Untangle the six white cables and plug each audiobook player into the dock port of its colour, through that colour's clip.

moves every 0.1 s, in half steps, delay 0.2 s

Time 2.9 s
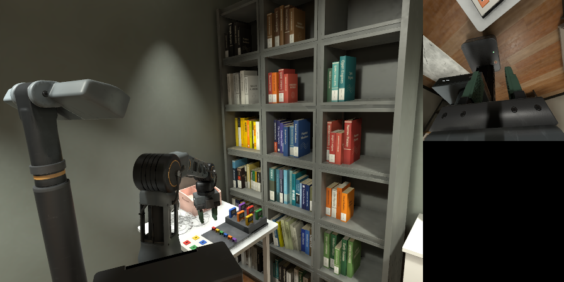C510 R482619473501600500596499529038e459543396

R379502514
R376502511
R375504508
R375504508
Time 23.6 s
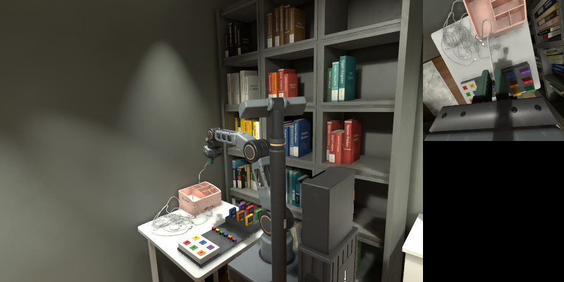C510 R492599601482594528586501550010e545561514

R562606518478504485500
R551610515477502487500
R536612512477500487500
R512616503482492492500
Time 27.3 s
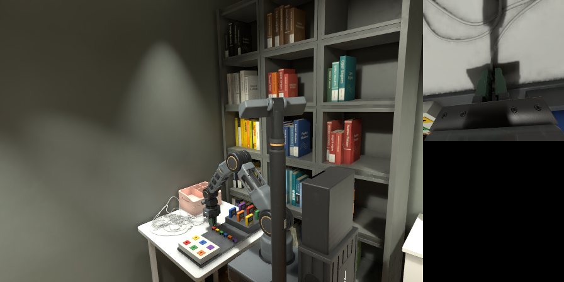C510 R488686581500600500575500566010e526577533

R500516500
hold
hold
hold
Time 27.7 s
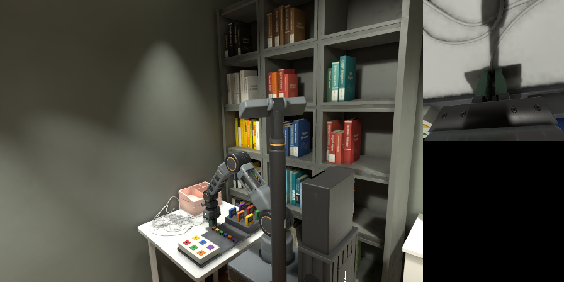C510 R488689581500600500575500566011e525579534

R503494499514500513500
R504486495530500525500
R506480492537500530500
R506480492531500528500
R508488493518500517500
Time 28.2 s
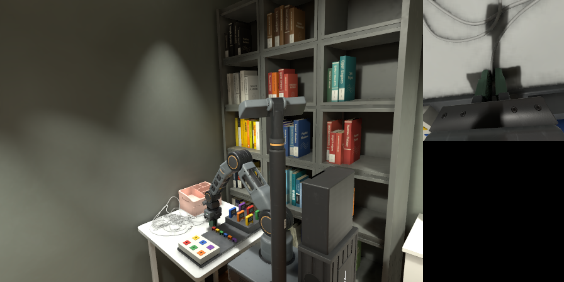C510 R488688581492599510575500566011e528575531

R509496491
R506496492
R507494490
R510492487494498495500
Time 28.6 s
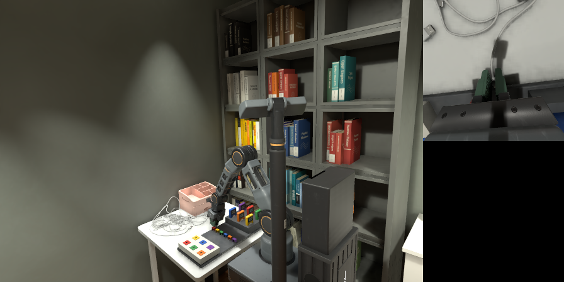C510 R490685579478595524575500566011e532570526

R511494485489498490500
R513496486483500485500
R514498484480500482500
R513502486478500481500
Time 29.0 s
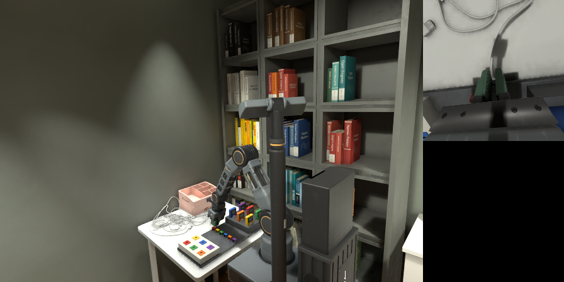C510 R491684578480596522575500566011e533569525

R510506487478500481500
R510506489480500482500
R509504491482500483500
R505502494
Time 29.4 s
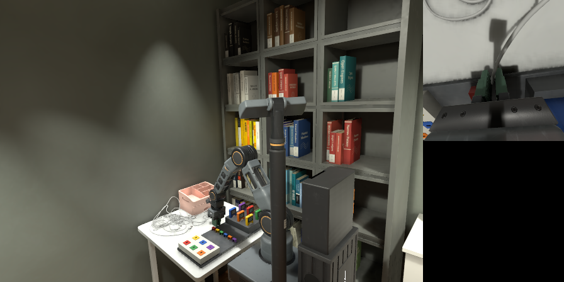C510 R493684575492599508575500566011e531570527

R505502494495500496500
hold
hold
hold
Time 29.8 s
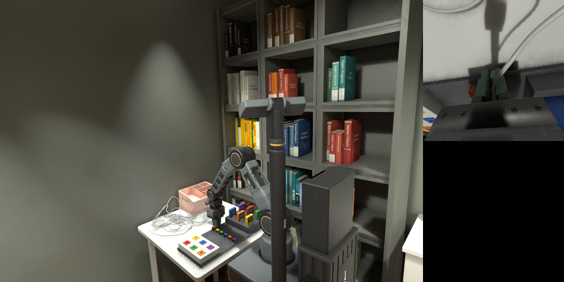C510 R494684574499600501575500566011e530572528

R504502495498500499490
R501500498
R490496513
R477492527
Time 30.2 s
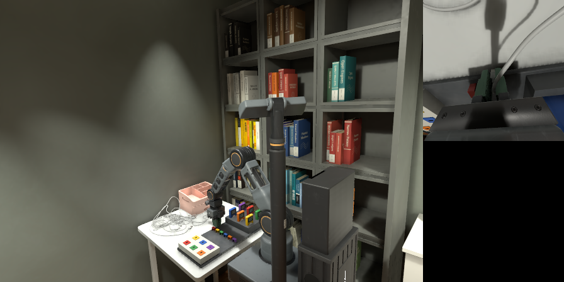C510 R494684574500600501575500566011e530572528

R480492524
R491496509
hold
R499500502
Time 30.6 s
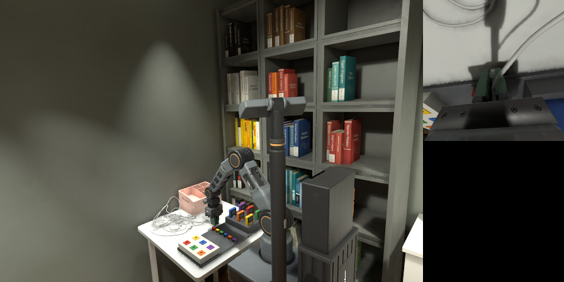C510 R491683577500600500575500566010e529574530

hold
hold
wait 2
R500506500500500500509
R500512500
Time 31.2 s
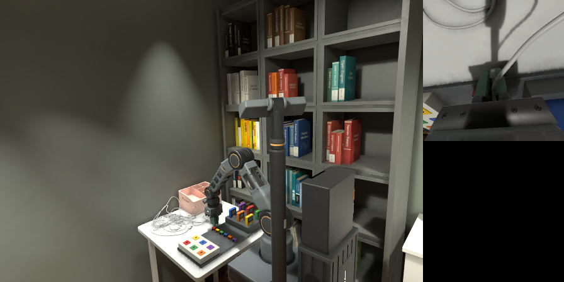C510 R491683578500600500575500566010e528574530

R500516500
R500514500
R500510500
hold
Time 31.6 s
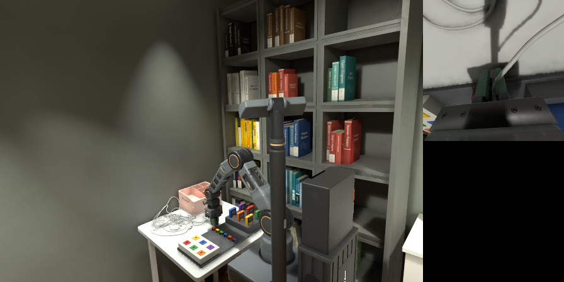C510 R491685578500600500575500566011e528575531

hold
hold
R501504498500500500490
R501500498
R501482498
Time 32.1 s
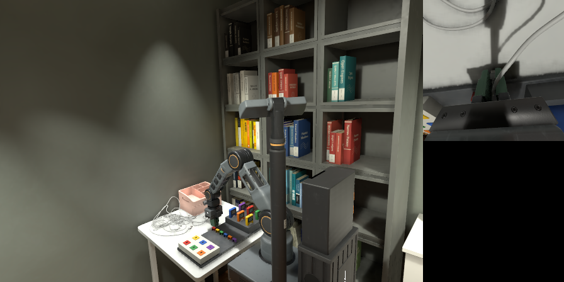C510 R491685578500600500575500566011e528575531

R500464500
R500452500
R500454500
R500470500
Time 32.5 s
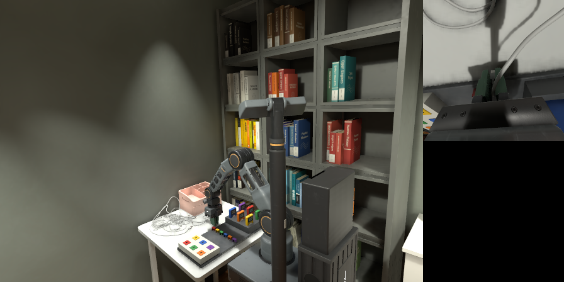C510 R491682578500600500575500566010e529573530

hold
hold
hold
hold
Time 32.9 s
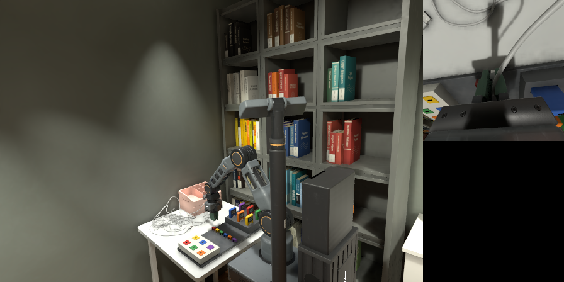C510 R491676578500600500575500566010e531571527

hold
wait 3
R501458498
R503414495
R502390492498500499500
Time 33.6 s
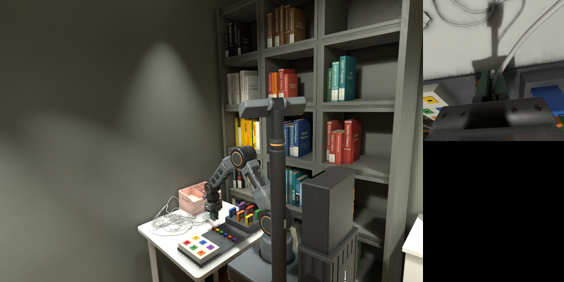C510 R491676578500600500575500566010e531571527

R502396490495500496500
R504398491494500495500
R510402492494500495500
R532418493495500496500
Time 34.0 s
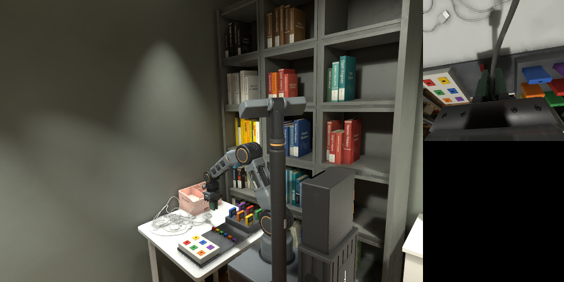C510 R491656576501600499575500566010e537565519

R557438491495500496500
R581458491495500496500
R595470491494500495500
R603478493494500495500
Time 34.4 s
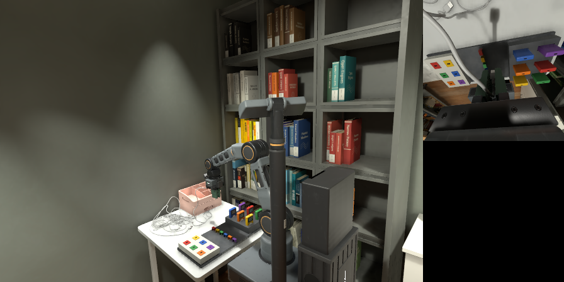C510 R498639574504600496575500566010e543561512

R603486493495500496500
R601504496496500494500
R598524497494500493500
R599538500494500493500
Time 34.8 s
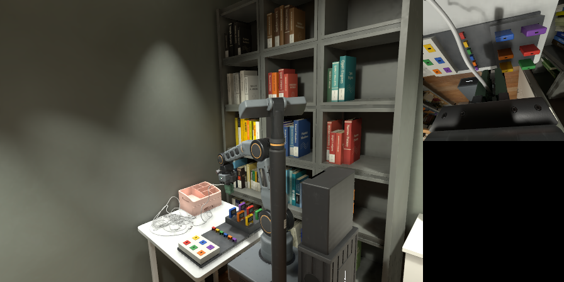C510 R518634573506599492575501566010e552558505

R595540504495500496500
R574534526495500496500
R549530547495500496500
R526536549
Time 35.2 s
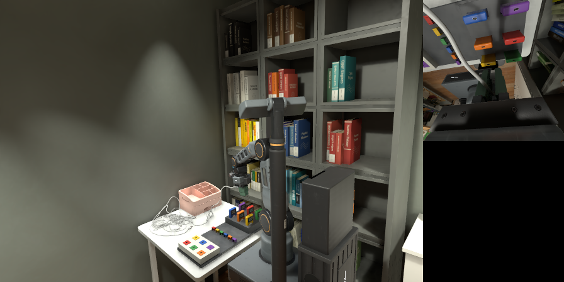C510 R538640573510599488575500566010e555557504

R514544537
R505544527
R502540523
R501528516
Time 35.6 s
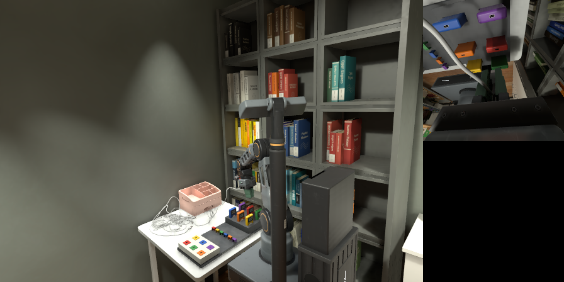C510 R545647582512598486575501566010e554560514

R500516509
R500506504
hold
hold
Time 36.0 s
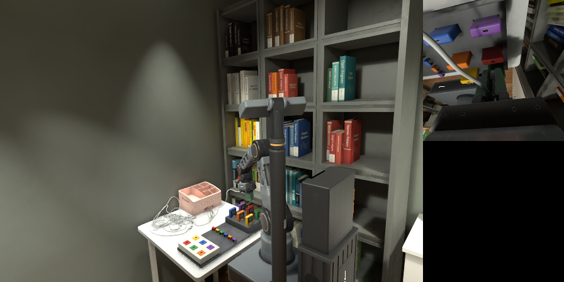C510 R545653585512598486575500566010e554562520

hold
R500502500501500498500
R500508500506500492500
R498516499513500486500
R498518499517500483500
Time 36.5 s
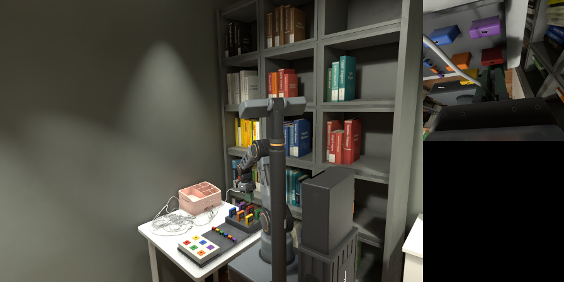C510 R546654585512598487575500566010e553562520

R497518501517500483500
R499516502
R500516500504500495500
hold
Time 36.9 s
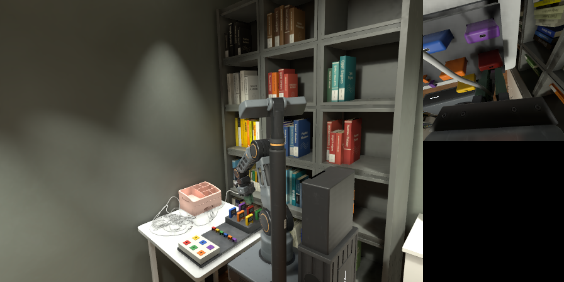C510 R545657585523597496575485565010e552562519

hold
hold
R500506500
R500510500
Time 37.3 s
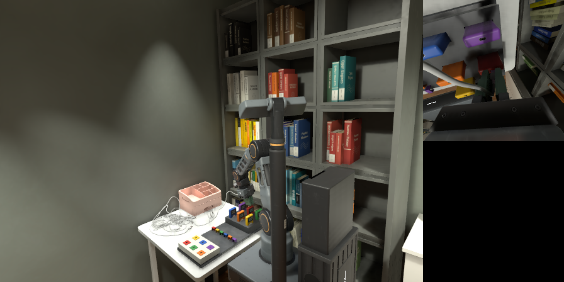C510 R545659585525597498574482565010e551562519

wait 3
R500504500
R501504498
R504504495
R505504494
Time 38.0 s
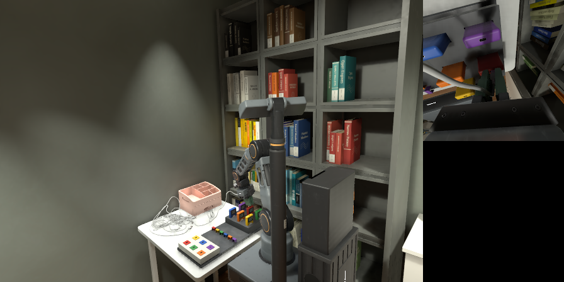C510 R545660585525597499574482564010e551562520

R505504494
R504504495
R505504494
R505504494
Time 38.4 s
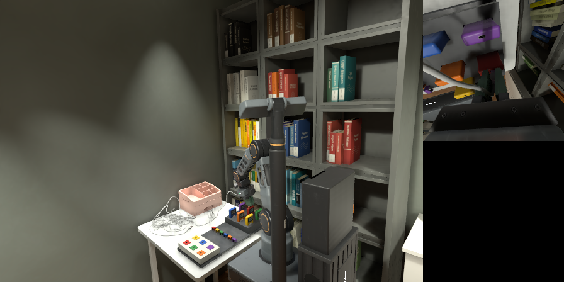C510 R546660585525597499574482565010e552562519

R505506494
R504506495
hold
hold
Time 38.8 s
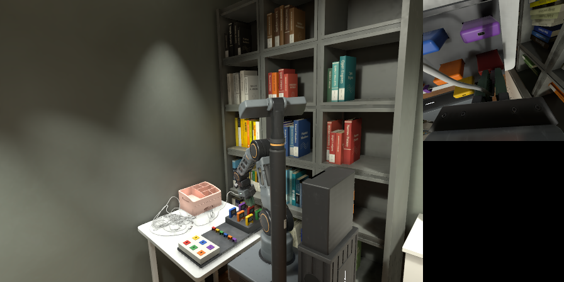C510 R546660584524597499574482565010e552561518

hold
R496504498
R492504498
R489504499
R489504499497500503500
R494506499491500509500
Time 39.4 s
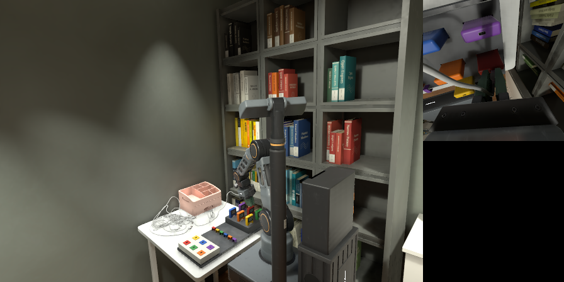C510 R546659584525597499574482564010e552561518

R499504502489500515500
R502504501485502517500
R502504501485502517500
R502504501490500513500
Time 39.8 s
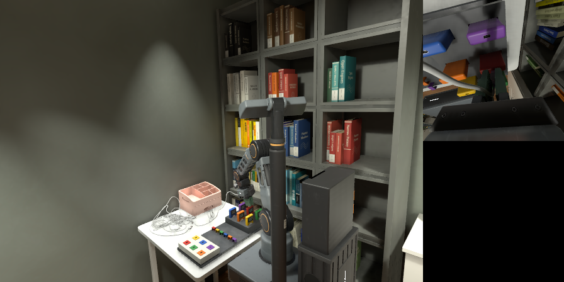C510 R545660584520598494575489565010e552562520

R502504501
R502504501
R504506502498500499500
hold
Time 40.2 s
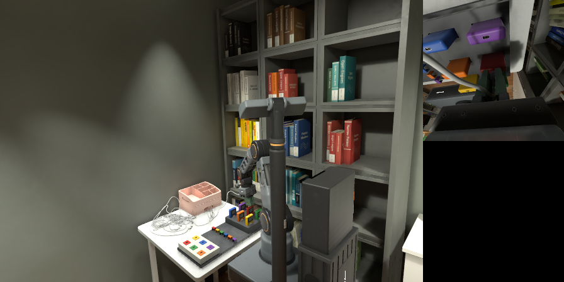C510 R545660584511599488576500565010e553563522

hold
hold
R500508500
R500512500
R500516500
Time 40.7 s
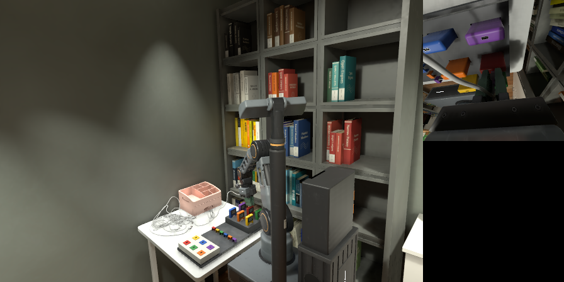C510 R545660585511598487576500565010e553563523

R501518498
R501516498
hold
hold
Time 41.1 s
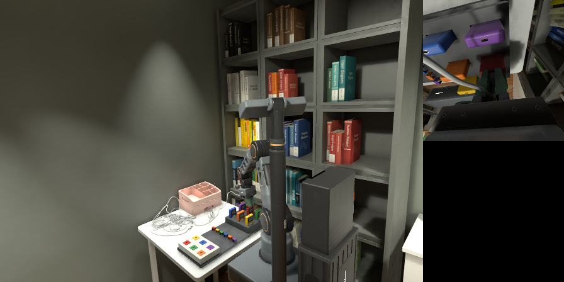C510 R545661585511599487576500565010e553563523

R501506498
R501500498
R500492500
R500488500
R500488500
